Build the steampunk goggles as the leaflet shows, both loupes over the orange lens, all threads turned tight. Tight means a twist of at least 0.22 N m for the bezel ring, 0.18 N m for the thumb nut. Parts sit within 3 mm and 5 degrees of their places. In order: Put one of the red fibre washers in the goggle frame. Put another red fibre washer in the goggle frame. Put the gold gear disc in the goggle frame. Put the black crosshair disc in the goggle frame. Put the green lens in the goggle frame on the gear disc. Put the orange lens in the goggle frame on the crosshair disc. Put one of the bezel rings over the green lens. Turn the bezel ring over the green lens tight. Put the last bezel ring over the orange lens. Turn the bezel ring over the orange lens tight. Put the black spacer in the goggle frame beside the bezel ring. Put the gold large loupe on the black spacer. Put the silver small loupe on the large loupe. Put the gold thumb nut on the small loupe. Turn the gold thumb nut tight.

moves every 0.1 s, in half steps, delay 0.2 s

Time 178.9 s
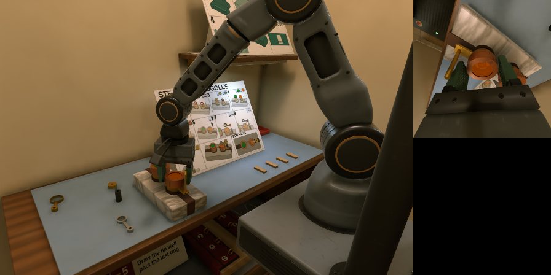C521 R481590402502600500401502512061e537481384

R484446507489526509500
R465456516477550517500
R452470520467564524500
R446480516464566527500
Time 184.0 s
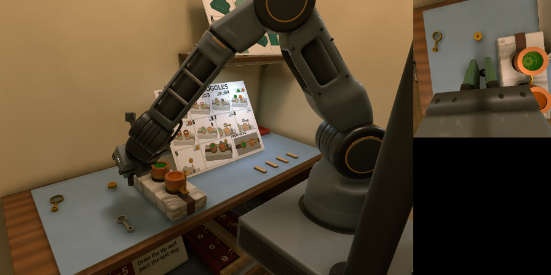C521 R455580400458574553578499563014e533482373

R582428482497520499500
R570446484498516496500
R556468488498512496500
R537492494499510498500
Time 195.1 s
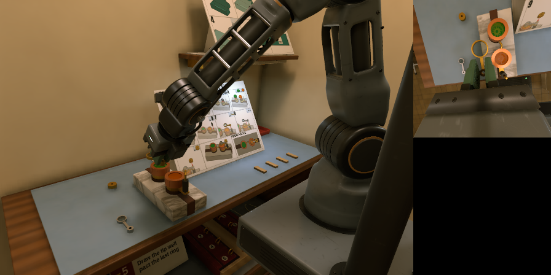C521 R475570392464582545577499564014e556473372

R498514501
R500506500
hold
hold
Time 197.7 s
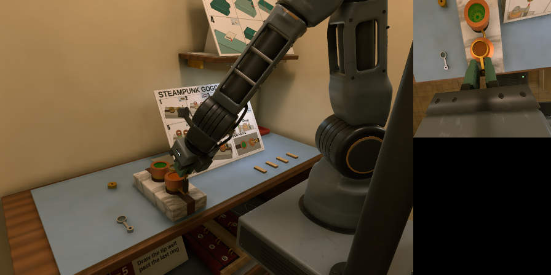C521 R486579395464582544577499564014e557472372

R500510500
R500520500
R500516500
R500506500
hold
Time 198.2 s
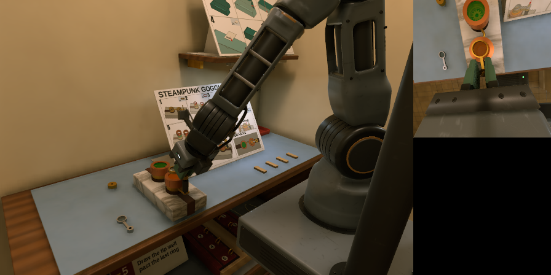C521 R486582395464582544577499564014e554473372

hold
R500500500500500500511
hold
hold
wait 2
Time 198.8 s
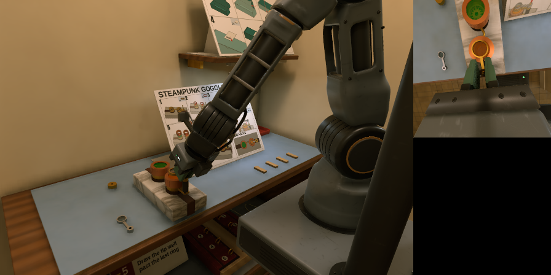C521 R486582395464582544577499564014e554473372

hold
R500496500
R500472500
R495448498
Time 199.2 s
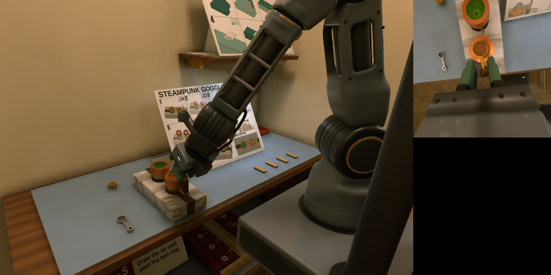C521 R486582395464582544577499564025e554473372

R473448484503502503500
R446468468509506505500
R426506452511508506500
R424540444511508506500
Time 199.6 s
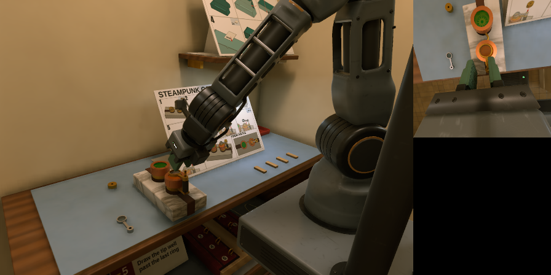C521 R480573392463580547578499563025e557472371

R429564446507508506500
R435574448504508505500
R443570451500506504500
R449562455497506503500
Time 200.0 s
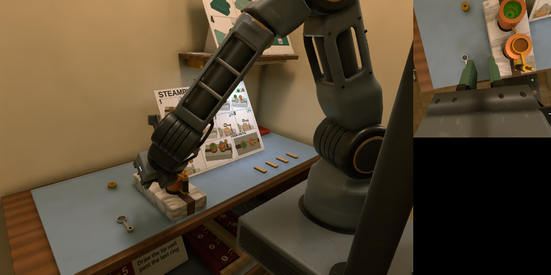C521 R465584381464576554582498558025e536481364

R461552467
R476544480498502501500
R490534492
R497524497
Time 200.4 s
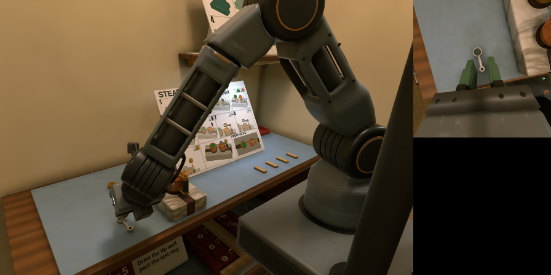C521 R457595374465576555584499555025e524490359

R500516500
R500508500
R501504502
hold
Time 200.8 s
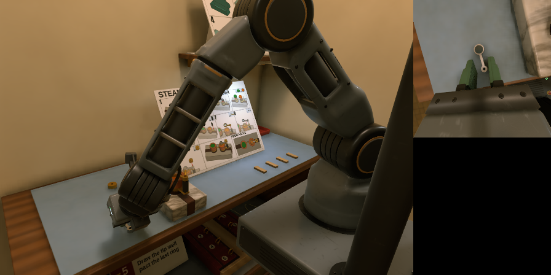C521 R456599373465576554584499555025e522492358

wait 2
R498512505
R495524509500502500500
R495528509
R497522503
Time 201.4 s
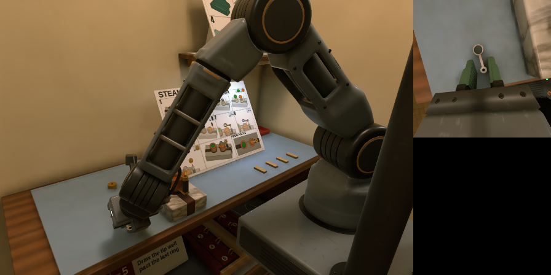C521 R456601375465576554584499554025e520494359

R500512500
hold
hold
hold
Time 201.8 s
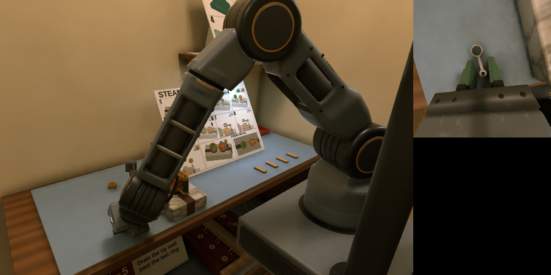C521 R456604375465576555584499554025e518496358

R500498500500500500483
hold
hold
hold
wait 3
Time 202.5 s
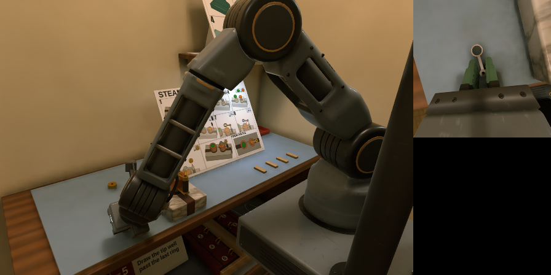C521 R456604375465576555584499554014e518496358

hold
R500494500
R500480500
R510458508
R525434522503502501500
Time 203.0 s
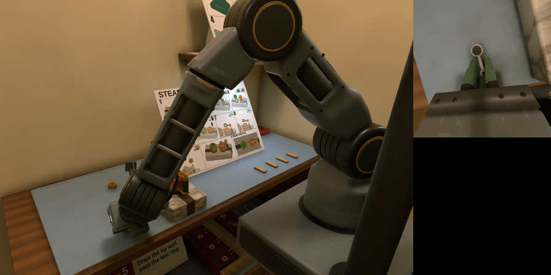C521 R456603375465576555584499554014e519495359

R545418537
R562408549504502500500
R569406554502502499500
R566406553499502498500
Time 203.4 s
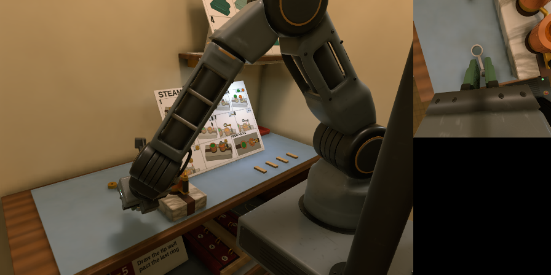C521 R464587381465575556584499554014e533483364

R556422545497502499500
R545450537497502499500
R529480524
R512504512
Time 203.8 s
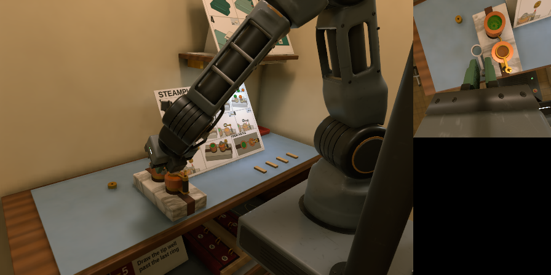C521 R476571390466576555585500553014e552474370

R503514501
R500514500
R500506500
hold
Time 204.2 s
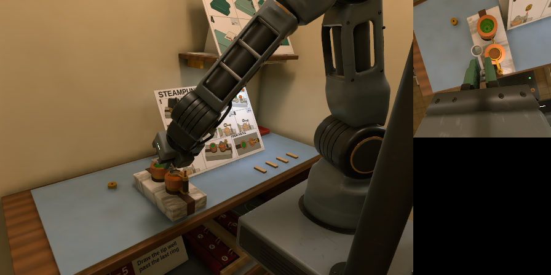C521 R478573392466576555585500553014e553474370

hold
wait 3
R517500508
R533502514
R540502515
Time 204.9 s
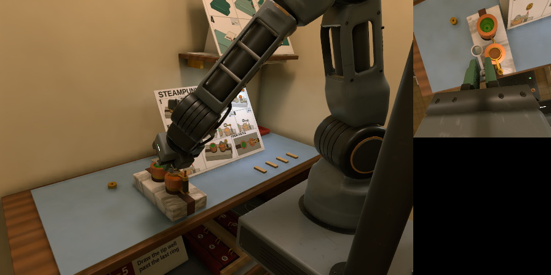C521 R480573393466576555585500553014e553473370

R533502514
R522504510
R513506505
R505510502
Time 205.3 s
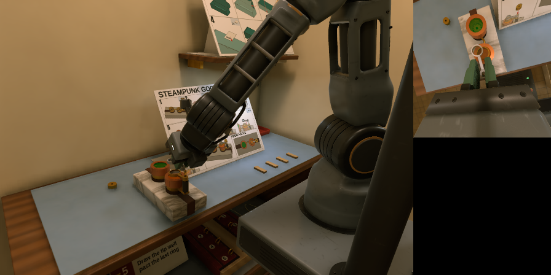C521 R486574395466576555585500553014e558472371

R501512502
hold
R500502500
hold
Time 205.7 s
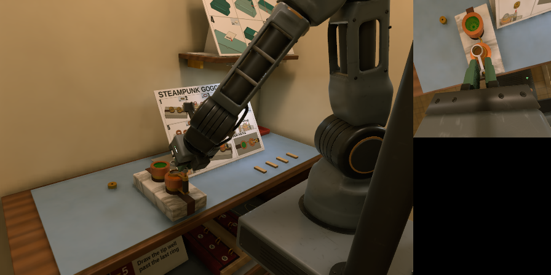C521 R486576395466576555585500553014e557472371

hold
R500508500
R500516500
R500520500
R500518500
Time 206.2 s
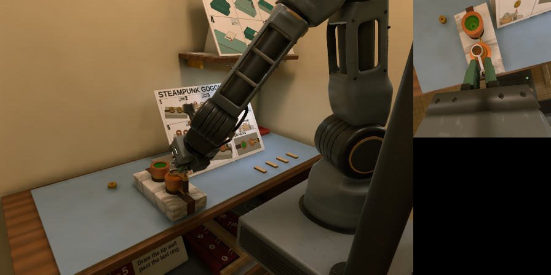C521 R486578395466576555585500553014e555473371

hold
hold
hold
R501506502
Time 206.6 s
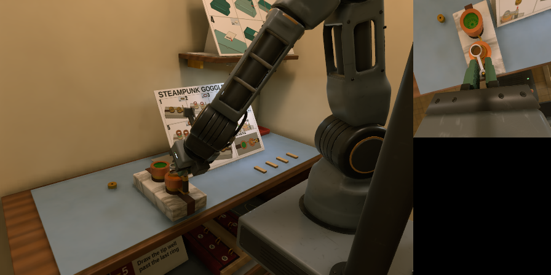C521 R486579395466576555585500553014e554473371

R500504504
R497502503
R496502502
R497500497
R500500496
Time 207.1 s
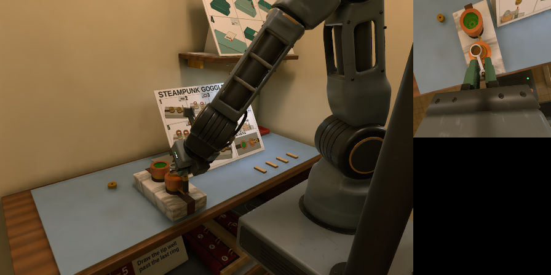C521 R486579395466577555585500553014e554473371

R503500497
R504500498
R501500502
R500500504500500500504
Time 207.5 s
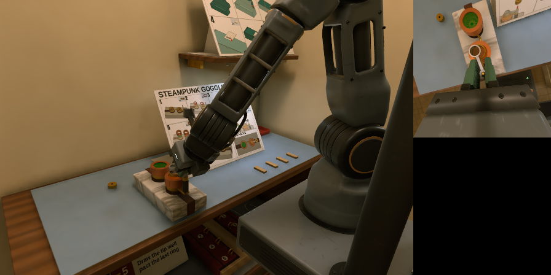C521 R487579395466576555585500553013e554473371

R499502503
R498504501
R497504499
hold
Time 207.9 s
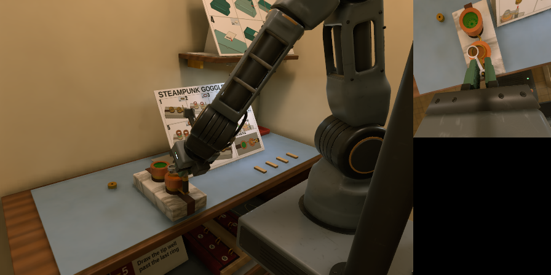C521 R487579395466576555585500553013e553473371

hold
R500500500
hold
hold
R500500500500500500522
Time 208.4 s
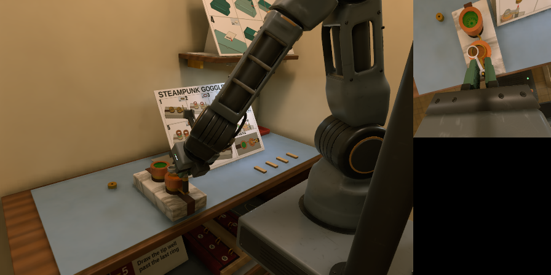C521 R486580395466576555585500553013e553473371

hold
hold
hold
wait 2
R500490500
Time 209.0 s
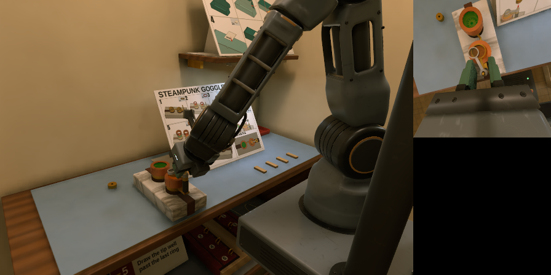C521 R486580395466576555585500553034e553473371

R500472500
R492460501505488496500
R477462504517464490500
R461472502528440485500
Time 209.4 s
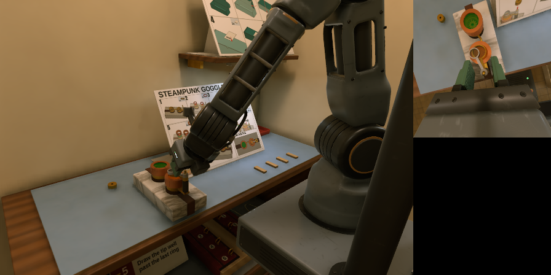C521 R486576395466576555585499553035e557472371

R453484497535426480500
R452494491536420477500
R452504487537416475500
R457512487534416474500
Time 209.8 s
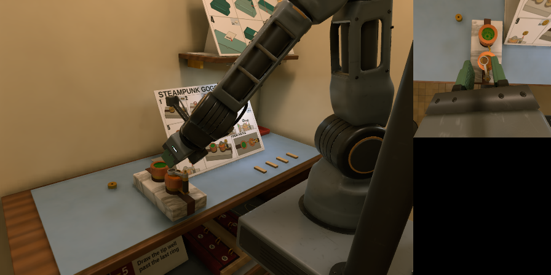C521 R477571395449570550545473585035e558472372

R461518487531418471500
R465522490525418469500
R466524493521420469500
R465522500516420473500
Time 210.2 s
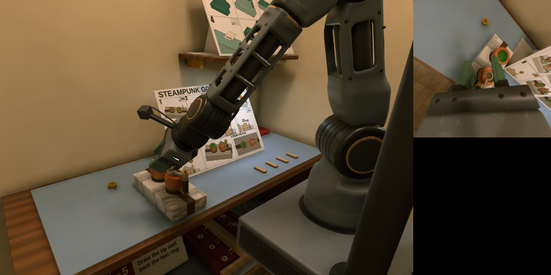C521 R469574392440572534491452587035e553473373

R465520505513420476500
R464514512511420480500
R458508515509418485500
R453504517508416490500
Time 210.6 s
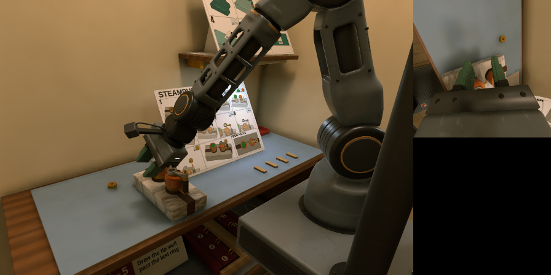C521 R461579393444583504432451555035e545476378

R451504522512414492500
R452508524515412495500
R453514528519412494500
R457522531524414491500
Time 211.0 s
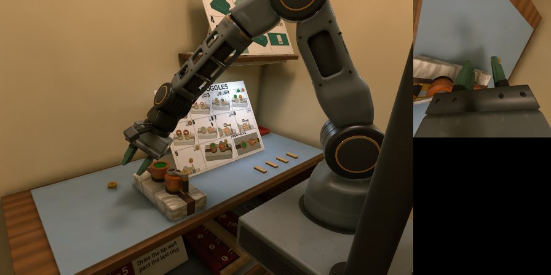C521 R452580397453586481412454508035e534483386

R458530534528416489500
R463536539532420488500
R465542544535424486500
R466544546536430483500
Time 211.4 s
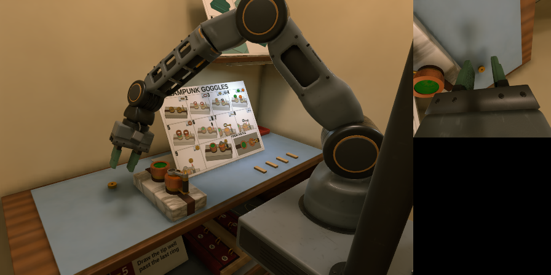C521 R443585404475593473424464446035e521495392

R468542545536438483500
R474540540531450486500
R481536531524464489500
R487532519517478494500
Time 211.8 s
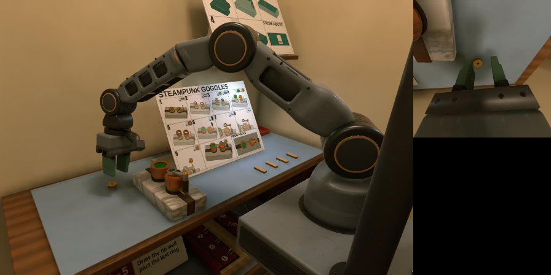C521 R437594413496599490457490410035e510509394

R493526508
R498520501
R500512500
R500506500
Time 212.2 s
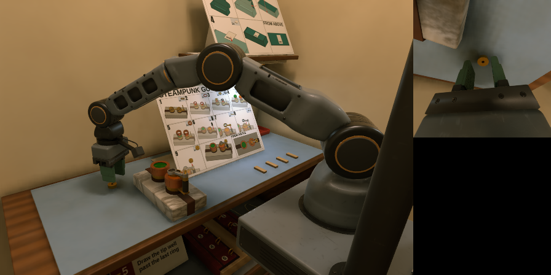C521 R434600417501600500470500405035e507515393

hold
hold
hold
hold
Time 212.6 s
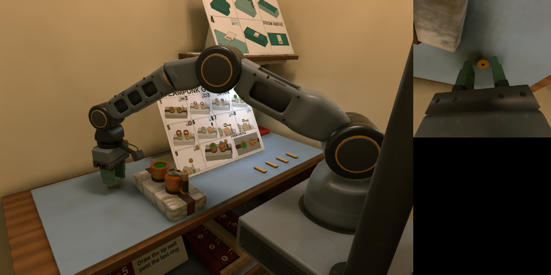C521 R434601417501600500470500405035e506515394

hold
R494514501500494500500
R488528503501490497500
R490532502501492497500
R496522502500496500500
R500510500
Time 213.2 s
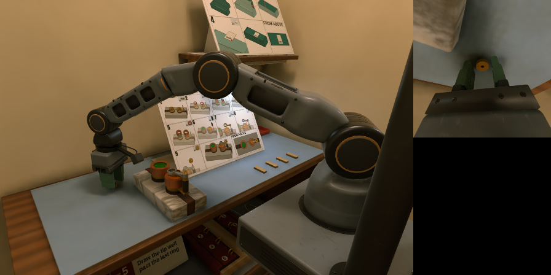C521 R433606417502600500474501403035e504520394

R500504500
hold
R500500500
R500496500500500500521
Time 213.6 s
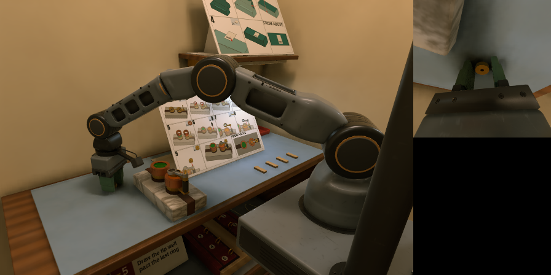C521 R433607417502600500475500403035e504521394

R500480500
R503460501502496499500
R513444499510470498500
R523434498518440496500
R534430493524418491500
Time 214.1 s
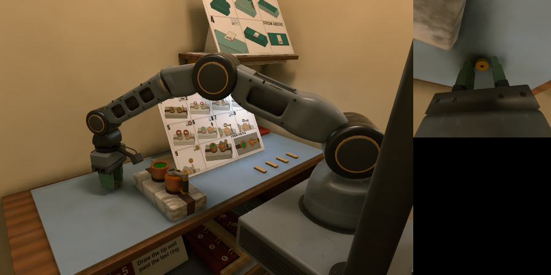C521 R433602417502600501478501403040e506516393

R542432492529410487500
R550436488530406484500
R553438487531404481500
R561442485532406479500
